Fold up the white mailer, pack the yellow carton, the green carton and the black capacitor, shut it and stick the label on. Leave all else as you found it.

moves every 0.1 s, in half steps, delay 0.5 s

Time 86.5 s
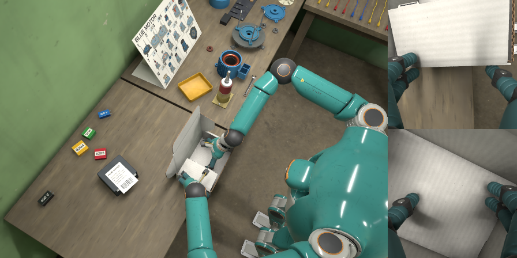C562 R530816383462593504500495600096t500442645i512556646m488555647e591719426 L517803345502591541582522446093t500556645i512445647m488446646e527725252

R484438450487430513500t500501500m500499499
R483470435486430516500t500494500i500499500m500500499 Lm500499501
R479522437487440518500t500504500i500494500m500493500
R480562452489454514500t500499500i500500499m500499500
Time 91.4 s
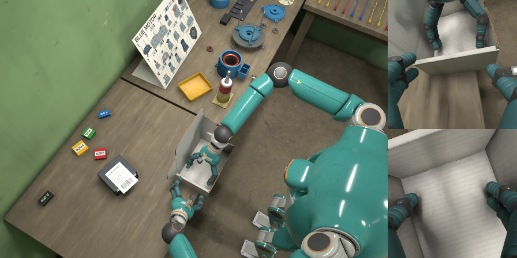C562 R524814365465589469437502578094t500444645i512554647m488556646e591721425 L511798336524558578582530452091t500554646i512445647m488446647e538741231

R504532516 L485484555487488493500
R501536502502504499500 L516488548488488495500
R503532501m500499500 L540490531488490499500
R503534501 L555498506491492505500
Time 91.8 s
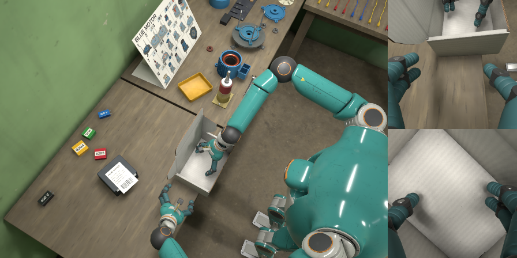C562 R527813379462592496483497599093t500444645i512554646m488555647e591716425 L500797332521564574588522457091t500554646i512446646m488446647e535738236

L557502489493494508500
Rt500500501 L558504491490494512500
Rm500497502 L561504505489494514500e506454490
Rt500500502 L556502526489496514500i500505501
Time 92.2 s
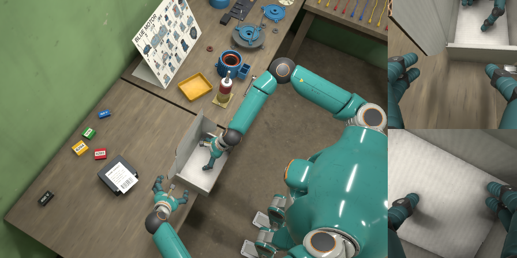C562 R528816383461592504499495600093t500444645i512554646m488555646e591718425 L499793341518569570592514463092t500555645i512446646m488446647e532734242

Rm500496502 L546496546488496515500i500508501
Rt500499502m500496502 L526494561488496515500i500509502
Rm500495502 L507492571490496516500i500510502
L490496573490498516500i500510502
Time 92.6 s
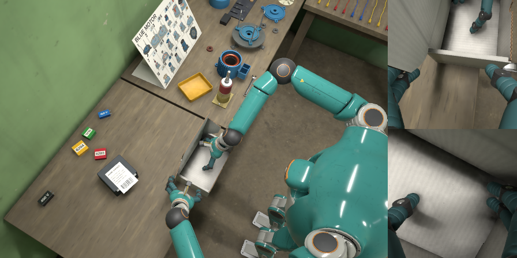C562 R528816383462592503499496600093t500445645i512554646m488556645e591718425 L511794340508575565593518467095t500555645i512440646m488446647e534726236

Rm500495502 L476502568489498514500
Rm500495502 L470506556490496512500
Rm500495502 L473508539494496510500i500498500
Rm500495502 L481506521496500506500i500496499
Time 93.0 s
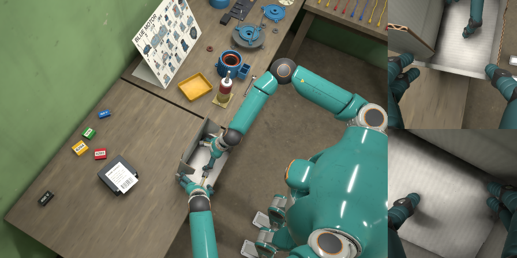C562 R528816383461592503499496600093t500445646i512554646m488556646e591718425 L519794348497581559592526470093t500555645i512443646m488446647e530722246

Li500495499
Rt500499500m500494501 Li500495499m500495500
Li500495499
L493502504500500500500i500494499m500494499
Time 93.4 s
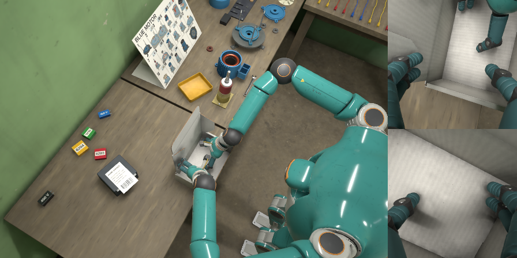C562 R528816383461592503499496600093t500445646i512554646m488555646e591718425 L515794361487584553590533471088t500555645i512451648m488448647e526723259

Rm500494502 Li500494499
Lm500494499
Rm500494502 Li500494499m500494499
L504494494496498493500i500494499m500493499
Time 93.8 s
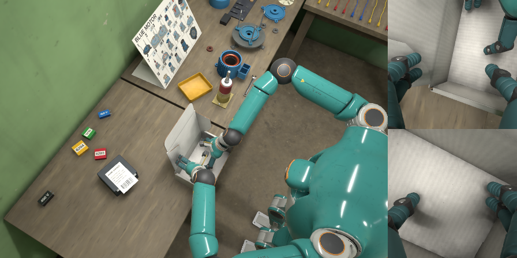C562 R528816383461592504499495600093t500445646i512554646m488555647e591718425 L514795362485584552589534470089t500555645i512449647m488449647e526724260

L528484472492494475500i500493499
Rt500500501 L547478456487492462500i500494500m500495500
Rm500493502 L556476451483492457500m500501500e506472477
R503528501t500498501i500502501m500495502 L553470446482494464500i500498500m500504501e509468473
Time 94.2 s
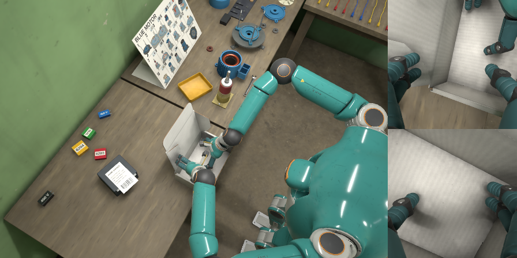C562 R528816383461592504499495600093t500444645i512554646m488555647e591718425 L514795362485584552589534471090t500555645i512448647m488448647e526724260

R503514501m500495502 L549458433481500480500
R497502499503508501500t500497500i500502500m500497501 L534440422482508496500i500503500
R487496493507524510500m500499501e495528494 L516428416486514507500i500504500
R476492488511534517500t500498500e504590507 L500424420488518513500m500501500
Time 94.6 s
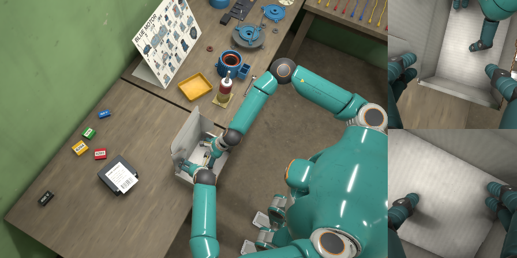C562 R528816383461592504499495600093t500444645i512554646m488555647e591718425 L522791355499589546595515473096t500555645i512442646m488441646e527719256

R474496489510536520500t500499500m500504499e519648515 L492438435489516510500
R476502497508536521500t500501500e528664502 L488452450490512507500
R476506501509536522500e527652477 L487458457490510507500
R476504501507534523500m500502499e524632459 L486458460490510507500
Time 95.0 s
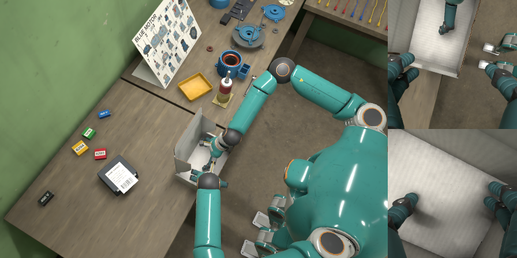C562 R527816384461592507504494600095t500442646i512557647m488552648e590720425 L531781341509593534596501471094t500555645i512442646m488445647e532710245

R479508504508536525500e528624450 L486466464492510506500
R488508517507532523500e535606453 L489474474495508503500
R507508532505518513500e542572485 L494488488
R512502541501506506500e539540511 L499498498498500501500
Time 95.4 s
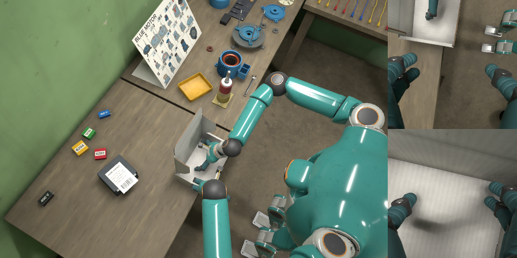C562 R522814383453585525531489594098t500441646i512557647m488555647e594751424 L529767327504596527592507461093t500555645i512445646m488446647e538704236

R498504537e526526507 L500504500
R480504526e512520492
R468504521e503516485
R466504522e500514482
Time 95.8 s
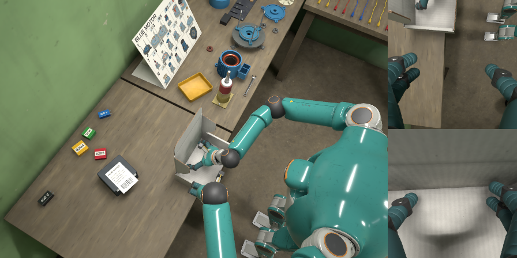C562 R519815386448575541554492583097t500442646i512557646m488556647e601772417 L527760320502597523589508455093t500555645i512445646m488446647e540701234

R463504528e498510483
R456502533501498502500e494502483
R451504536e486490489
R449502537
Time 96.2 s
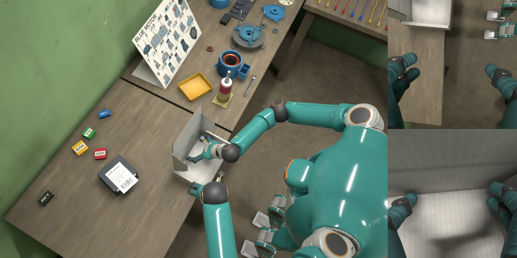C562 R517815393448574541555493583097t500442646i512557646m488557647e605777416 L527760320502597522589509455093t500555645i512445646m488446647e540701234

R450504539
R448500540
R448502540
R449502537
